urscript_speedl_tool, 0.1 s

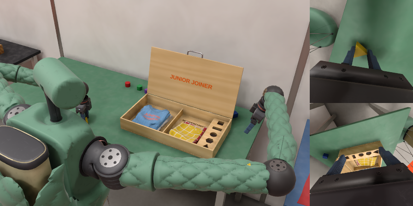R 465 960 1222, -29 94 17, -50 0 -87, 100. L -418 1142 1517, 0 100 0, 24 0 97, 37. Base. Camera 1172, 0 56 83, 100 0 0

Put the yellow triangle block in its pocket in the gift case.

speedl(in_tool([0.000, 0.000, 0.000, 0.00, 0.00, 0.00]), a=5) # right
rq_move(24) # right
speedl(in_tool([-0.003, 0.002, -0.099, 0.00, 0.00, 0.00]), a=5) # left
rq_move(176) # left
set_base([0.000, 0.000, 0.00])
